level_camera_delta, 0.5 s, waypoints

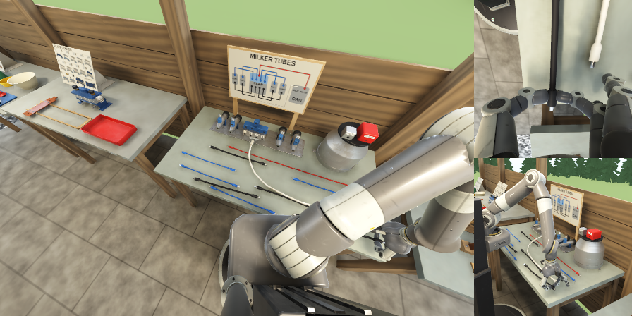R 643 820 94, 8 100 5, 35 -7 94, 10, tips 0 -19 157, 30 98 175, 0 14 159, -30 96 175. Base. Head 2 56. Camera 863, 0 83 56, 100 0 0

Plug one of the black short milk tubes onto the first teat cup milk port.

R503416498498498502490t500516491i500497501m500474483r500499500 B500500500 E500500
